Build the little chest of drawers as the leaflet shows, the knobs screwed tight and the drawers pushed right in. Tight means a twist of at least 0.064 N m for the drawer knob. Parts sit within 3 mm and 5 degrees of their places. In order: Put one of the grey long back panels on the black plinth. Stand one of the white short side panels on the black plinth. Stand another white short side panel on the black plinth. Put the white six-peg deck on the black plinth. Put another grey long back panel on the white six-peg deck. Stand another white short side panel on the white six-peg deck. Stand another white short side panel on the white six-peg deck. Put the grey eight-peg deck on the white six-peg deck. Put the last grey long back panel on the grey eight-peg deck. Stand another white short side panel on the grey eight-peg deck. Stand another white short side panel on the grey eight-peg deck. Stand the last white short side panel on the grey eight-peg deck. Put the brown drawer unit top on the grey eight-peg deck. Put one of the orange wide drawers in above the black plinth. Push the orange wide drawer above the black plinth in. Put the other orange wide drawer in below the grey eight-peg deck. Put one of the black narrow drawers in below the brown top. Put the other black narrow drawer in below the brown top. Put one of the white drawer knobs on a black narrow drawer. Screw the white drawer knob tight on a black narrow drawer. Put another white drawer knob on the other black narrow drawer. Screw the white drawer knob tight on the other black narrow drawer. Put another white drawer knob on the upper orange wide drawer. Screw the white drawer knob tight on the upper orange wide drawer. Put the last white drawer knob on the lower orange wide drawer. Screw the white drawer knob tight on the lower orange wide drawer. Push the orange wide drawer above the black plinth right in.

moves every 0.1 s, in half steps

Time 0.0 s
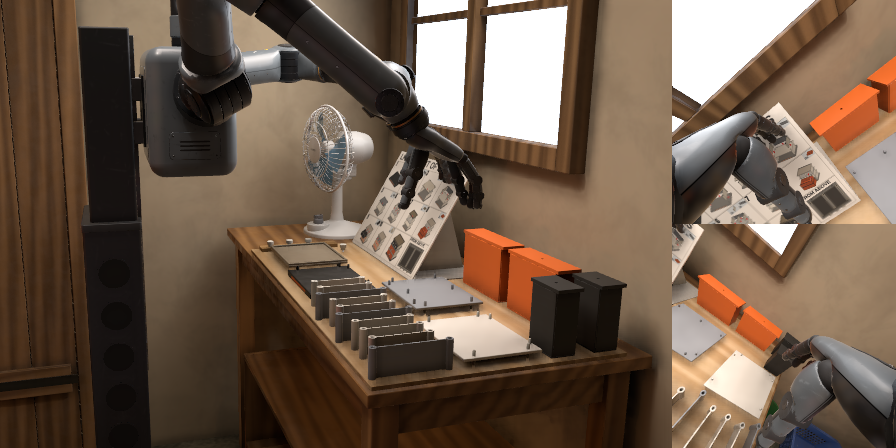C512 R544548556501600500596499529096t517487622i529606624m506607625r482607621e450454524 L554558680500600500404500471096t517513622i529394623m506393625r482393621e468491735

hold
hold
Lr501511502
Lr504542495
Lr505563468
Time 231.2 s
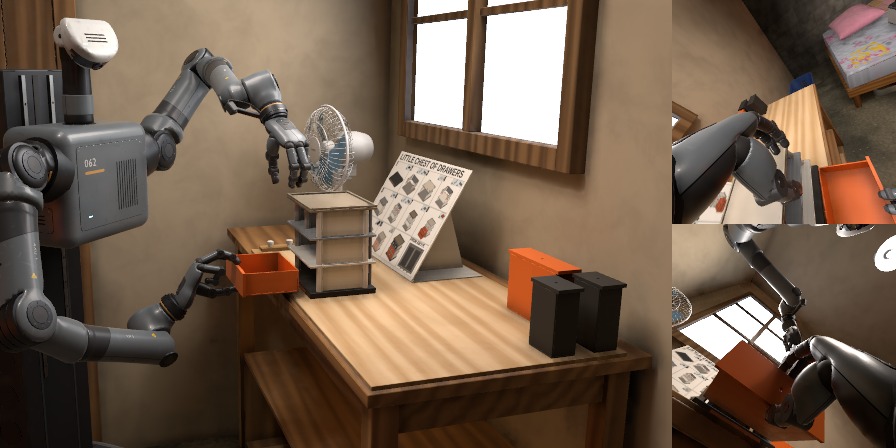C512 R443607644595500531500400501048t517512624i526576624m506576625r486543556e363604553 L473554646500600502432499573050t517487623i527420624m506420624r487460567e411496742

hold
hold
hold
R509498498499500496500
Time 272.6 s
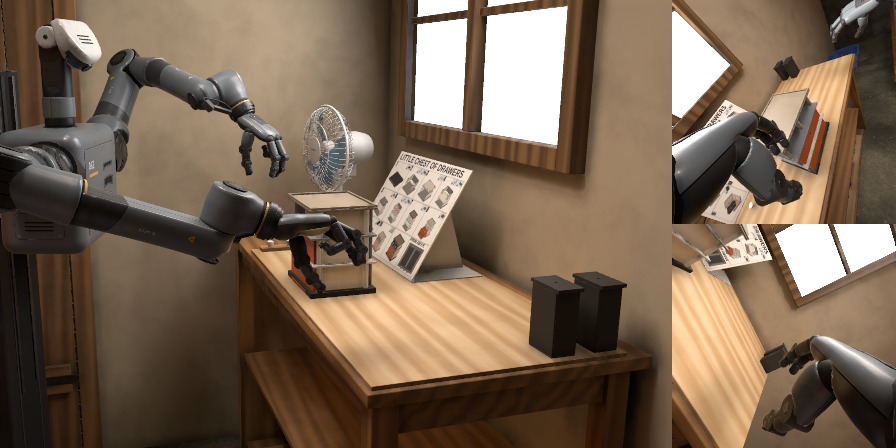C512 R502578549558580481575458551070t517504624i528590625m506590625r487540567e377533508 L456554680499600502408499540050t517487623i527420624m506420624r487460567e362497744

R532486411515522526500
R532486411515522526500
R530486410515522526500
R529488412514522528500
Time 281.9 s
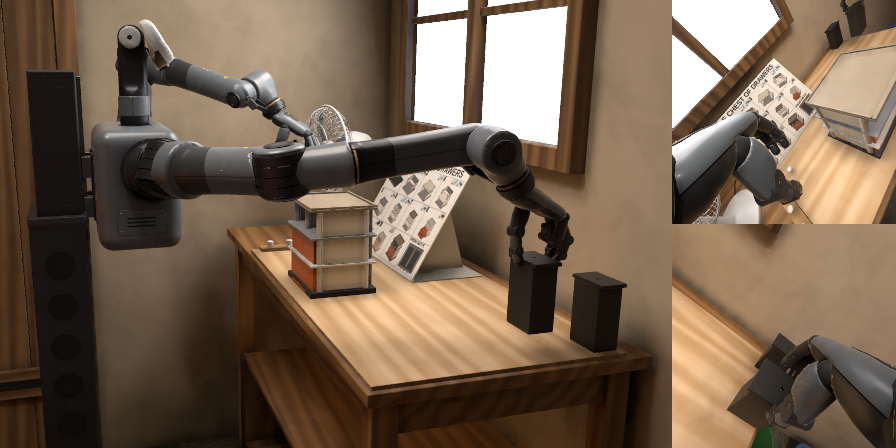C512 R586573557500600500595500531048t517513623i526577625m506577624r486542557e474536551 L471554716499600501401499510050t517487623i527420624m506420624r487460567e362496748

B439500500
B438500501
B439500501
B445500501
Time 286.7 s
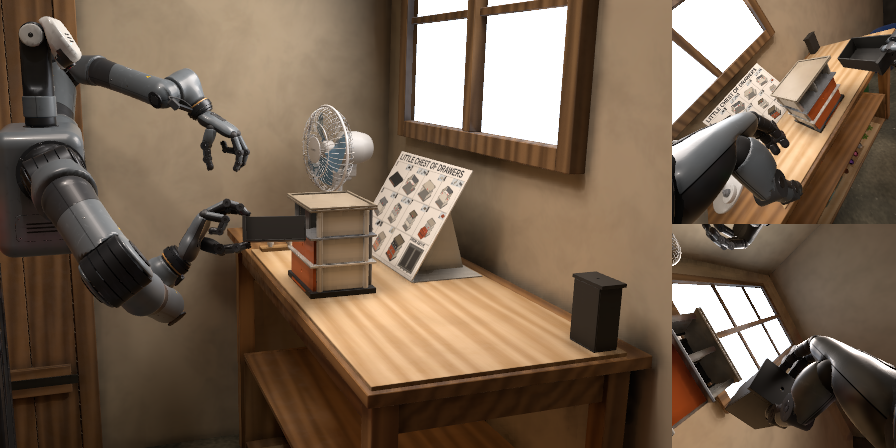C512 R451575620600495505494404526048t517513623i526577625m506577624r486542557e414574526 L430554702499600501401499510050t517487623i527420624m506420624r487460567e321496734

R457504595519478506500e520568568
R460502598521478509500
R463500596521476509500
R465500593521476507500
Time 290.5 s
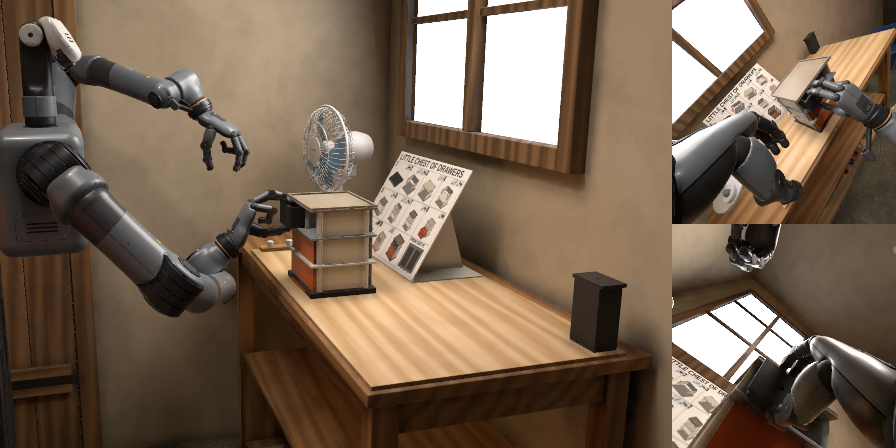C512 R470577665595498530498400500051t517511624i526579625m506579625r486542557e427590562 L430554702499600501401499510050t517487623i527420624m506420624r487460567e321496734

Rt500498500i500501500m500501500
Rt500498500i500502500m500502500
Rt500495500i501506500m500507500r500499501
Rt500496500i501507500m500507500r500499505
Rt500498500i500504500r500498506
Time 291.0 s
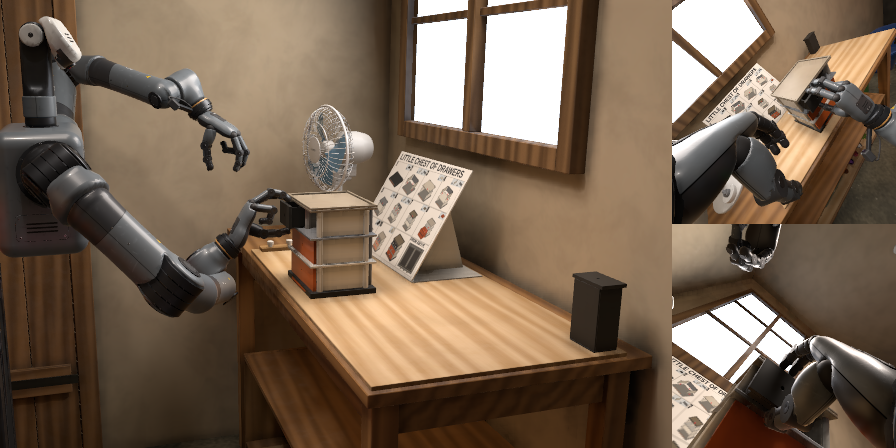C512 R470577665595498530498400500062t517507624i527586625m506586625r487541560e427590562 L430554702499600501401499510050t517487623i527420624m506420624r487460567e321496734

Rm500501500r500499506
Rr500499505
hold
R500500500r500500502
hold
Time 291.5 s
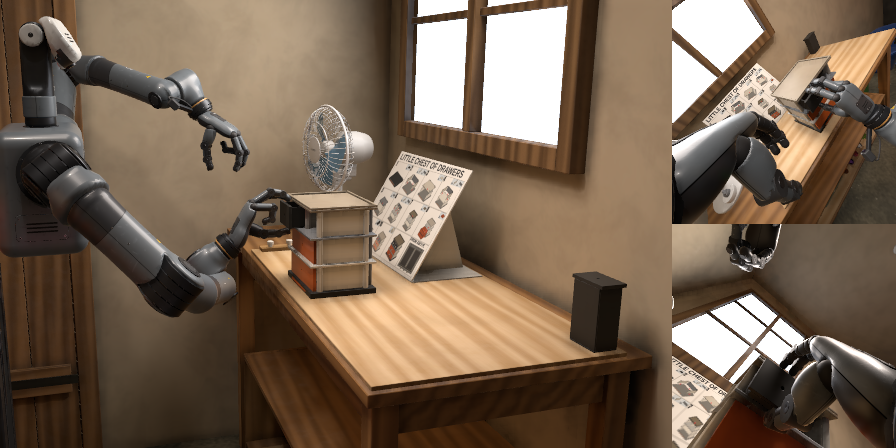C512 R470577665595498530498400500063t517507624i527586625m506586625r487540566e427590562 L430554702499600501401499510050t517487623i527420624m506420624r487460567e321496734

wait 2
R496500499
R491500496
R485500495
R481500494
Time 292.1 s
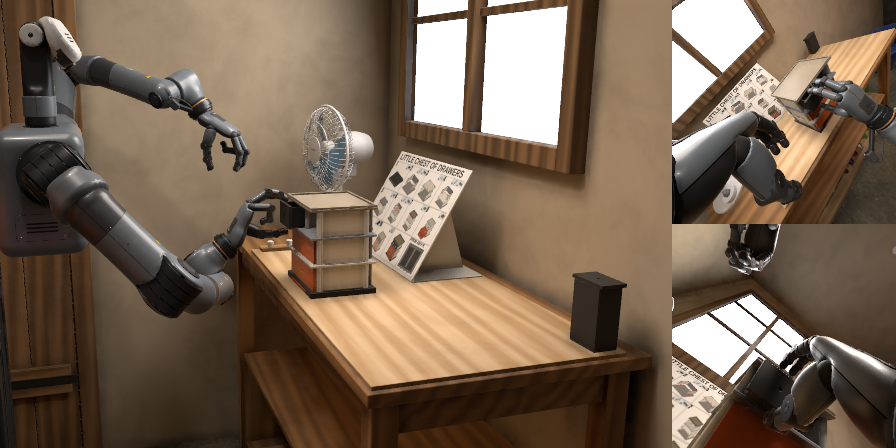C512 R468577664595498530498400500063t517507624i527586625m506586625r487540566e426590561 L430554702499600501401499510050t517487623i527420624m506420624r487460567e321496734

R479500493
R487500495
hold
hold
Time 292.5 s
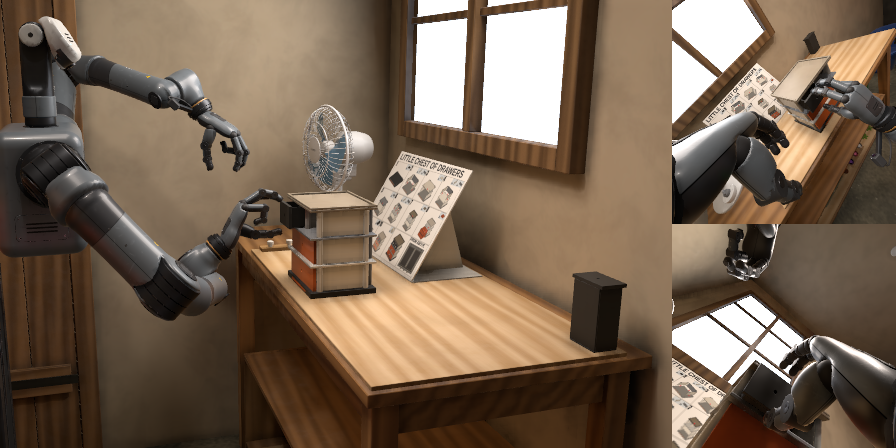C512 R466577663595498530498400500063t517507624i527586625m506586625r487540566e426591560 L430554702499600501401499510050t517487623i527420624m506420624r487460567e321496734

R500500500487502495500t500503500i500498500m500497500
R498498500470502487500t500505500i500496500m500495500
R498498500451502479500t500505500i500496500m500495500
R498498500438504474500t501500500i500501500m500499500e524446458
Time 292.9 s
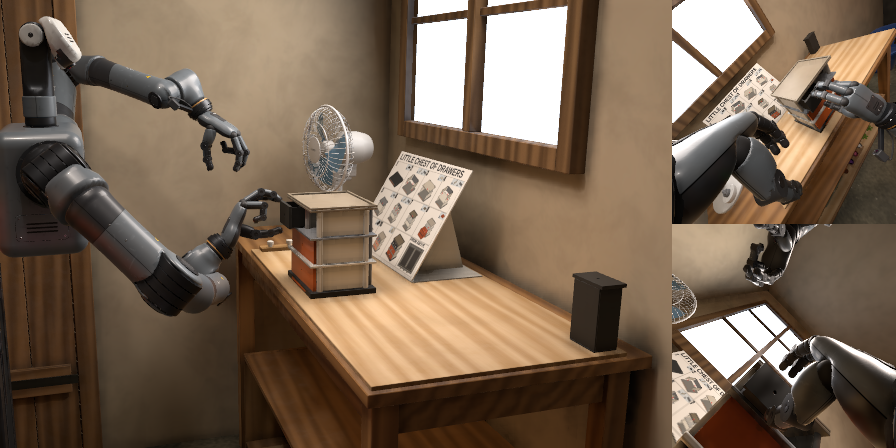C512 R465577663595497530492402516056t517510624i527583625m506582625r487540566e428586556 L430554702499600501401499510050t517487623i527420624m506420624r487460567e321496734

R498500500434504473500t500505500i500498500m500497499
R498498500432504473500t500501500m500499500
R498500502432504473500t500504500i500498500m500497500
R498500500432504473500t501510499i500495499m500495499r500500498e514438464
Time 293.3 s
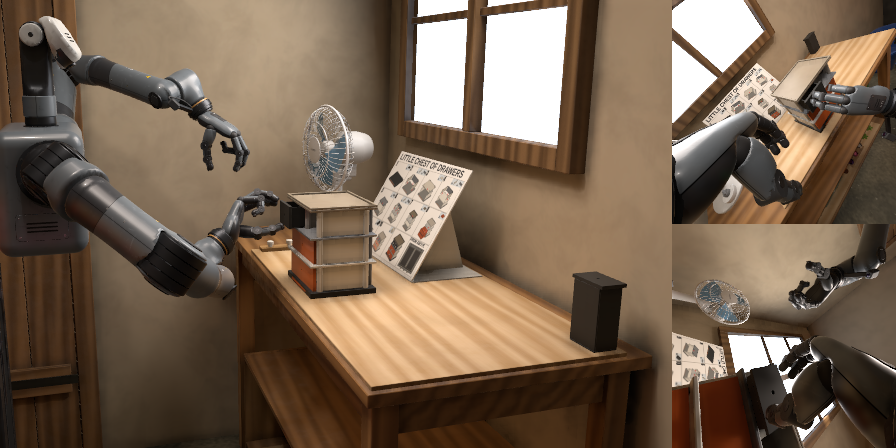C512 R465577663595492529475425561051t517513624i527581625m506580625r487540566e431574547 L430554702499600501401499510050t517487623i527420624m506420624r487460567e321496734

R498500500432502475500t500501500i500499500m500501500r500500501
R500498500434502475500t500497500m500502500r500500501
R498498500444502477500
R502498500457502482500
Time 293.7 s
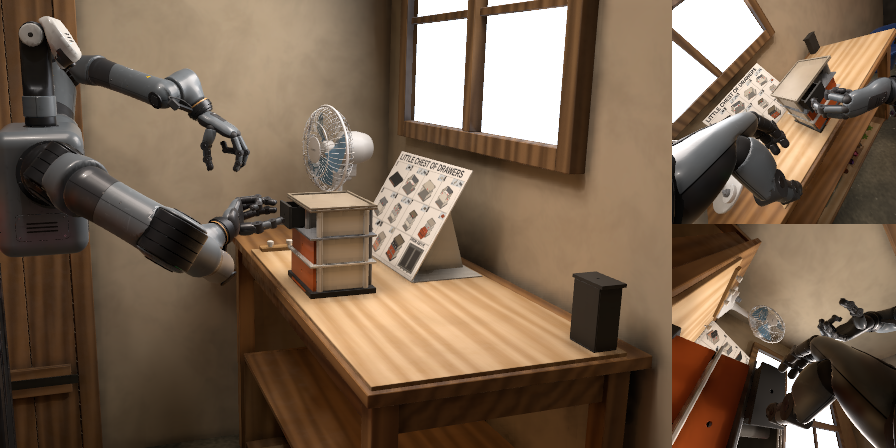C512 R465577664594488531467469589048t517515624i527580625m506580624r487540567e433563541 L430554702499600501401499510050t517487623i527420624m506420624r487460567e321496734

R518500504475502491500e508476500
R533500509e510486510
R534500512
R528500510
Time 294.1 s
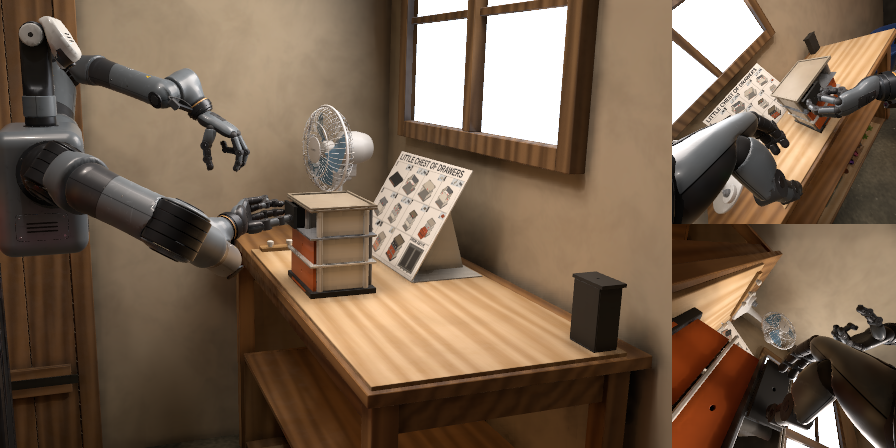C512 R469577665594487532466486593050t517514623i527580625m506580624r487540567e435560542 L430554702499600501401499510050t517487623i527420624m506420624r487460567e321496734

R521500507
R517498506500500500500
hold
R504500501
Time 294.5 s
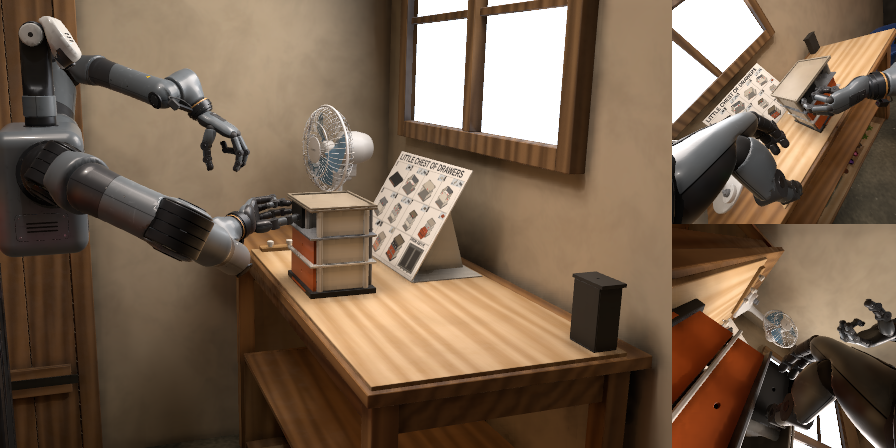C512 R474576666594487532466485593050t517514623i527580625m506580624r487540567e435560543 L430554702499600501401499510050t517487623i527420624m506420624r487460567e321496734

hold
hold
R475498491t500497500i500502500m500503500
R455490480502502502500t500492500i501508500m500508500
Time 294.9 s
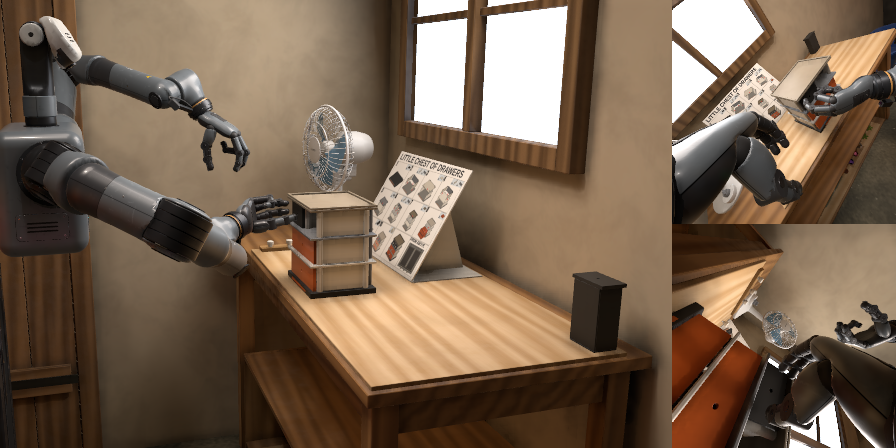C512 R471576665594488532466485593053t517512624i527581625m506582624r487540567e435560542 L430554702499600501401499510050t517487623i527420624m506420624r487460567e321496734

R473462472504506511500t500490500i501510500m500510500e489482475
R507432467506512518500m500507500e493460474
R532414468509516523500e495448474
R542410468511516525500t500499500e493444476
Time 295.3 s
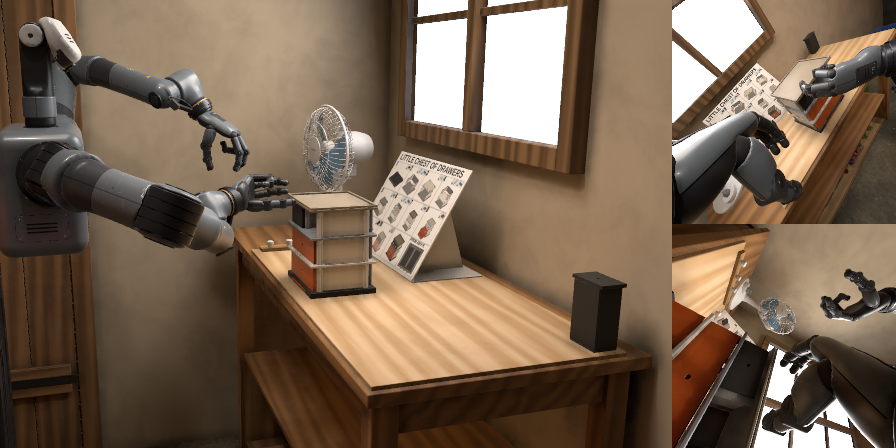C512 R473562658597500523478476595070t517503624i528590625m506590624r487540567e433553537 L430554702499600501401499510050t517487623i527420624m506420624r487460567e321496734

R546406467510516527500e491442477
R546408467510516527500e492442482
R547416465510518527500e489440483
R549424462512518527500e487444487 Le500500500
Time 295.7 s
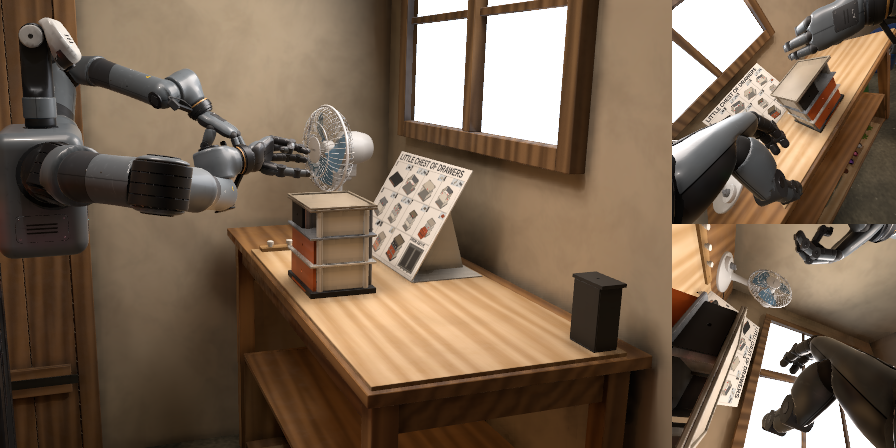C512 R483543650598519511496466594070t517503624i528590625m506590624r487540567e431539533 L430554702499600501401499510050t517487623i527420624m506420624r487460567e321496734

R552440460512518529500
R554454461512520529500
R554470461512520529500
R554478461512518529500
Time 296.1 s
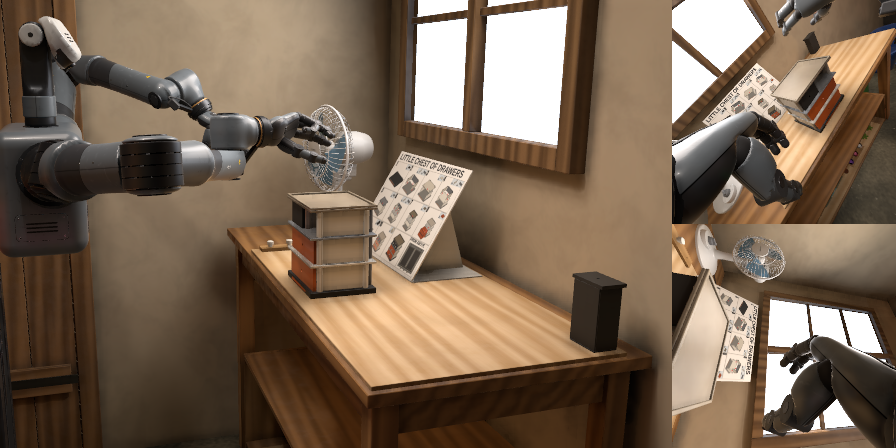C512 R495535641592539501517458589070t517503624i528590625m506590624r487540567e428531531 L430554702499600501401499510050t517487623i527420624m506420624r487460567e321496734

R554486461512518529500
R554492461512520529500
R554494461512520531500
R554494461512518529500
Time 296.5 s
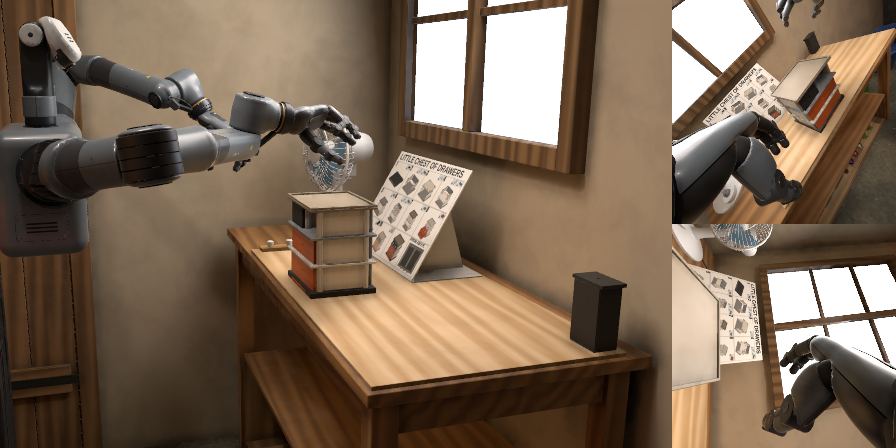C512 R505534633582557494536457583070t517503624i528590625m506590624r487540567e428528531 L430554702499600501401499510050t517487623i527420624m506420624r487460567e321496734

R556496459512518529500
R556496459512518529500e504480511
R554498459512518529500e507484514
R554500459512520529500e511490517
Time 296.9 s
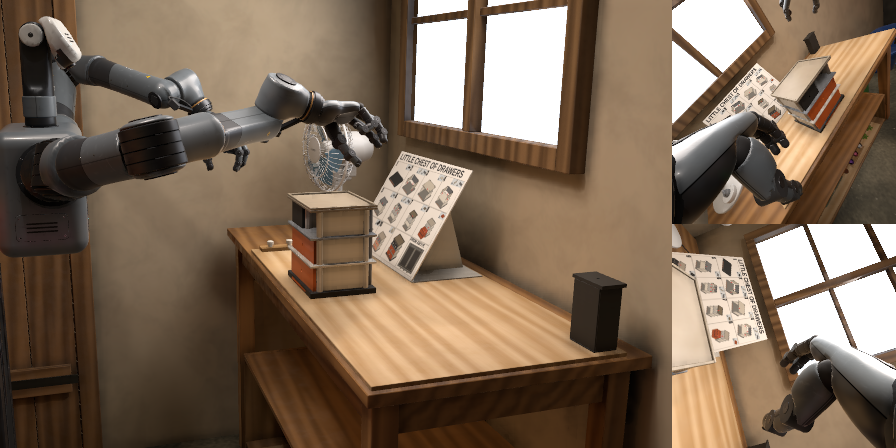C512 R518534623563577490559461571070t517503624i528590625m506590624r487540567e428524533 L430554702499600501401499510050t517487623i527420624m506420624r487460567e321496734

R556506459510518529500
R556512459510518529500
R556522457512518529500
R556534459512518529500
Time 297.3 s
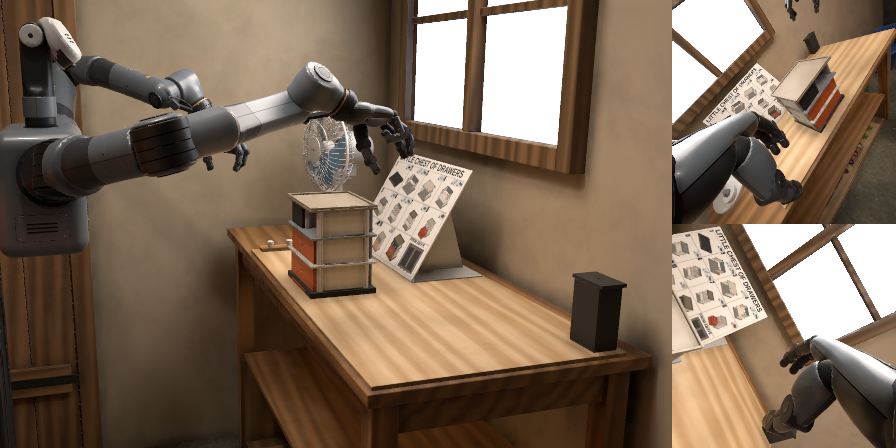C512 R529538613543590490575470559070t517503624i528590625m506590624r487540567e432524537 L430554702499600501401499510050t517487623i527420624m506420624r487460567e321496734

R556548457512520529500
R556562459510520529500
R556576459510518529500
R554582459510516527500
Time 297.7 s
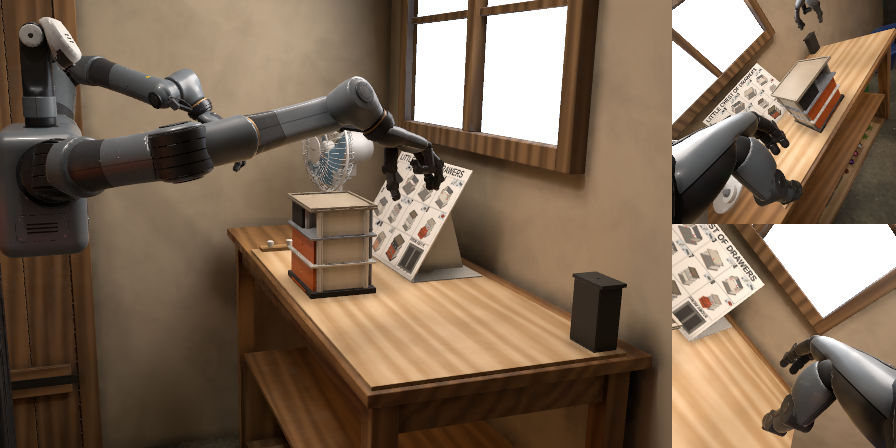C512 R541553605520598494588485545070t517503624i528590625m506590624r487540567e437527544 L430554702499600501401499510050t517487623i527420624m506420624r487460567e321496734

R554584459510518527500
R551582462511518525500
R541568470508514520500
R529546478505510513500
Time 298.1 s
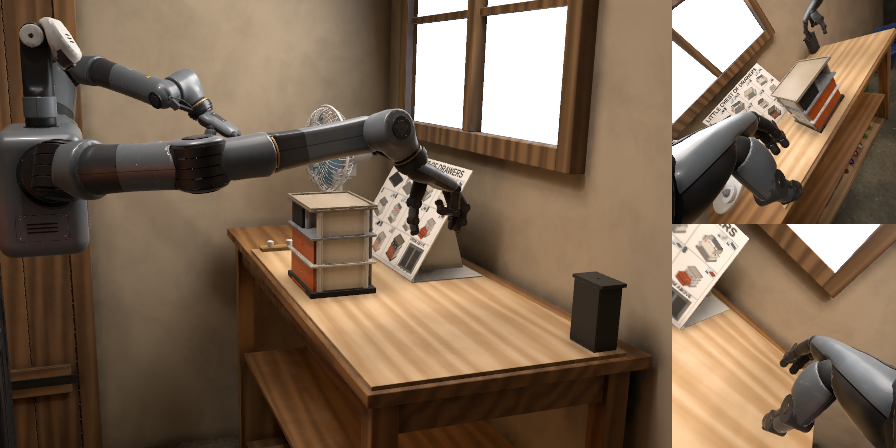C512 R550569597502600500594498535070t517503624i528590625m506590624r487540567e443534555 L430554702499600501401499510050t517487623i527420624m506420624r487460567e321496734

R515522487503506507500e510500527
hold
hold
hold
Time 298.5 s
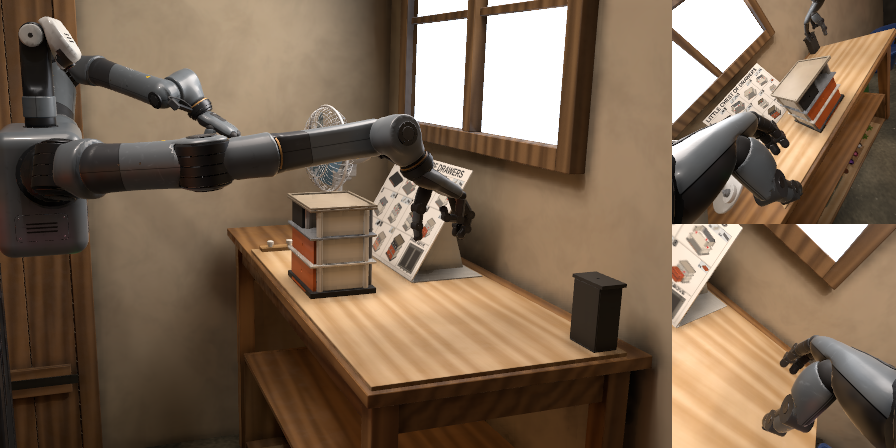C512 R551571597500600500594500533070t517503624i528590625m506590624r487540567e444534558 L430554702499600501401499510050t517487623i527420624m506420624r487460567e321496734

B500500499
B500500494
B501500483
B501500470
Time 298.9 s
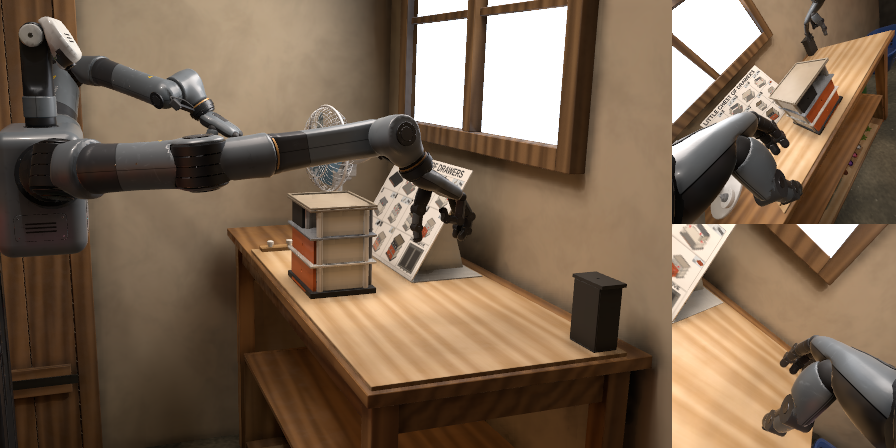C512 R551571593500600500595500531070t517503624i528590625m506590624r487540567e443534556 L431554701499600501401499512050t517487623i527420624m506420624r487460567e323496734

R501500496 B501500458
R499502494 L501500496 B502500448
L501498496 B502500440
R498500498 B502500433
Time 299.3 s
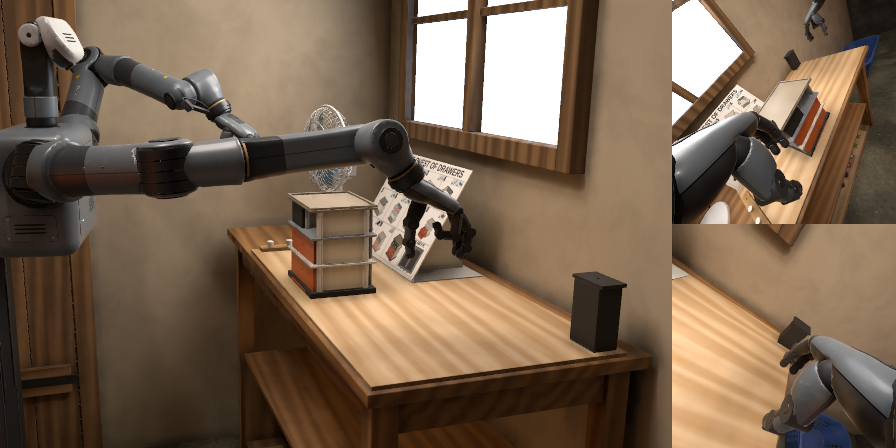C512 R543571556500600500599500514070t517503624i528590625m506590624r487540567e432534541 L444554683499600501404499529050t517487623i527420624m506420624r487460567e340496735

L500500498 B503500428
R498498498 B503500423
R500500498 B503500421
B503500421
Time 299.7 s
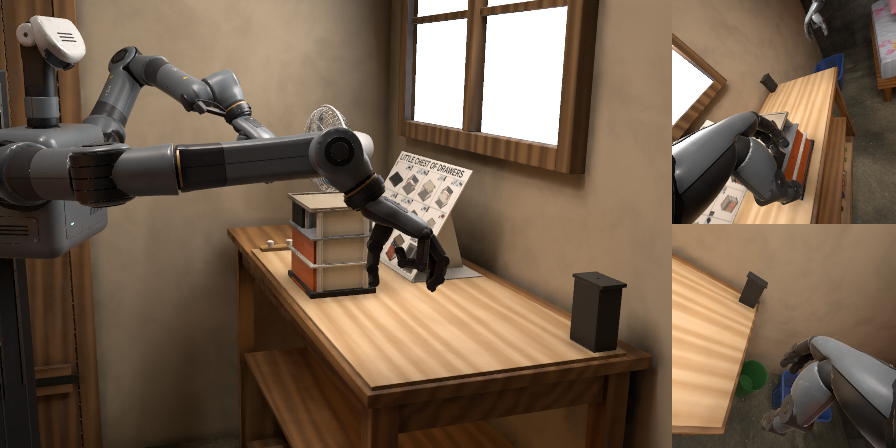C512 R523571510500600500600500491070t517503624i528590625m506590624r487540567e412534521 L456554656499600502413499550050t517487623i527420624m506420624r487460567e367495731

B503500424
B502500427
B502500433
B502500441
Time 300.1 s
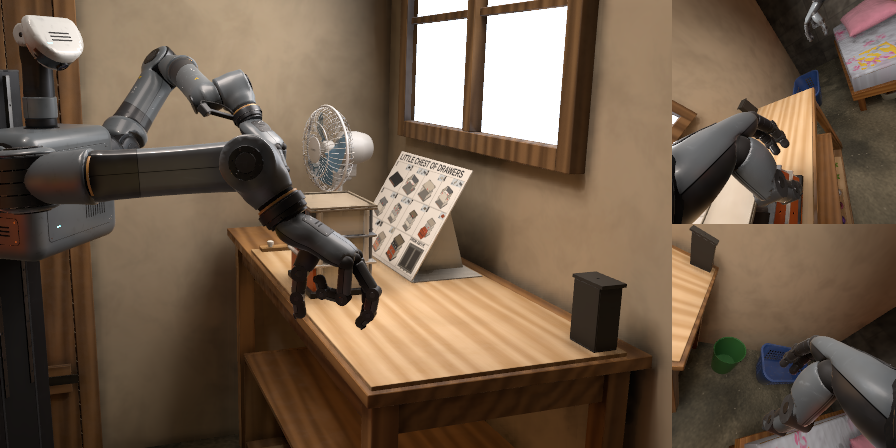C512 R496571473501600500596500471070t517503624i528590625m506590624r487540567e389534507 L462554630500600502426499567050t517487623i527420624m506420624r487460567e390495722

B502500450
R502500502 B502500461
B501500472
R503498505 L501500504 B501500483
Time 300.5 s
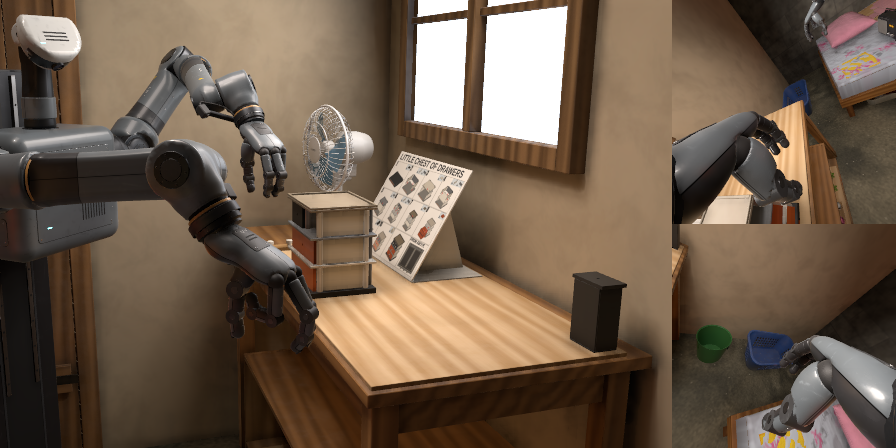C512 R479571457501600500592500460070t517503624i528590625m506590624r487540567e375534501 L462554616500600502434499575050t517487623i527420624m506420624r487460567e403495714

R503498505 B502500494
B510500500
B522500502
B536500501
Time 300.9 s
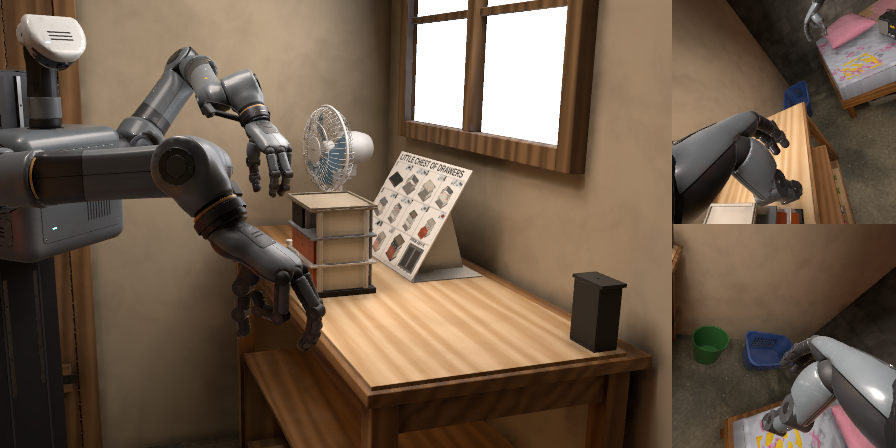C512 R484570455501600500592499460070t517503624i528590625m506590624r487540567e378534499 L467554614501600501434499575050t517487623i527420624m506420624r487460567e408496712

B547500500
B556500499
B560500500
B560500500
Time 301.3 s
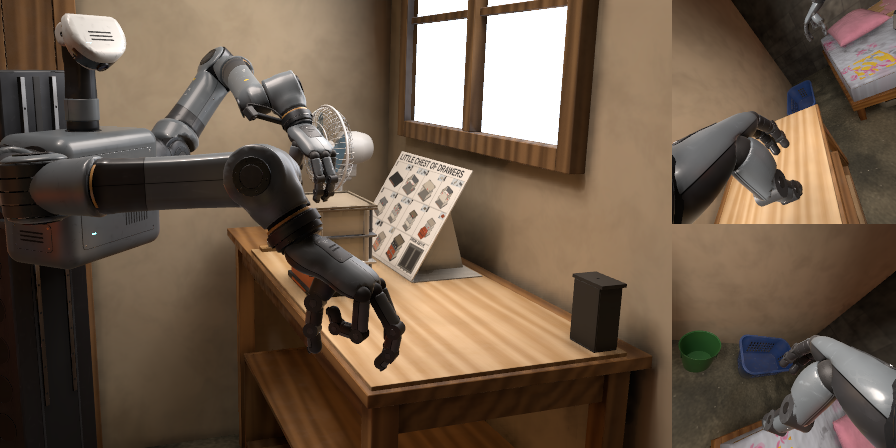C512 R504571446500600500592500460070t517503624i528590625m506590624r487540567e399534490 L488554605500600502434499575050t517487623i527420624m506420624r487460567e429496703

R500498502 B557500500
L498498502 B550500500
B540500500
B528500500
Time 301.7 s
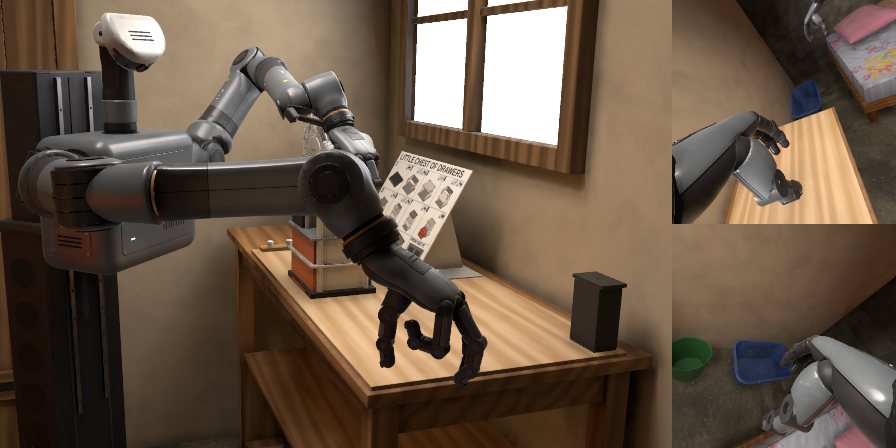C512 R527571436500600500592500460070t517503624i528590625m506590624r487540567e420534482 L510555596500600502434498575050t517487623i527420624m506420624r487460567e449496695

B514500500
B504500504
B502500514
B504500527
